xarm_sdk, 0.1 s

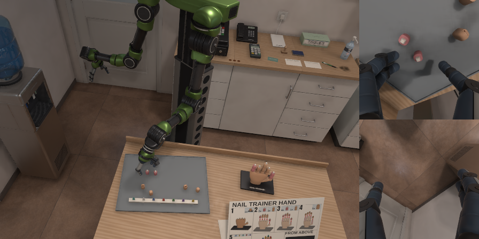R 248 -611 863, 0 0 -100, 100 0 0, 126, tips 0 -75 146, 12 74 147, -12 74 147. L 534 317 920, 0 0 -100, 100 3 0, 69, tips 0 44 145, 12 -43 146, -12 -42 146. Base. Camera 1062 1015 2182, -52 -48 -71, -72 69 6
right.set_servo_cartesian([248.2, -611.5, 863.4, -179.9, -0.1, 90.0])
right.set_gripper_position(850)
right.move_thumb(0.0, -74.8, 145.6)
right.move_index(11.5, 73.6, 146.7)
right.move_middle(-11.5, 73.6, 146.7)
left.set_servo_cartesian([534.4, 317.4, 919.8, -179.7, 0.0, 91.8])
left.set_gripper_position(466)
left.move_thumb(0.0, 43.6, 145.1)
left.move_index(11.5, -42.7, 146.4)
left.move_middle(-11.5, -42.5, 146.2)
base.move(0.0, 0.0, 0.0)

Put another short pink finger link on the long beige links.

right.set_servo_cartesian([248.3, -611.5, 863.4, -179.9, 0.0, 90.0])
left.set_servo_cartesian([534.4, 317.2, 916.2, -179.7, 0.0, 91.8])
left.set_gripper_position(424)
left.move_thumb(0.0, 38.6, 145.1)
left.move_index(11.5, -38.7, 146.4)
left.move_middle(-11.5, -37.5, 146.2)
base.move(0.0, -0.1, 0.0)
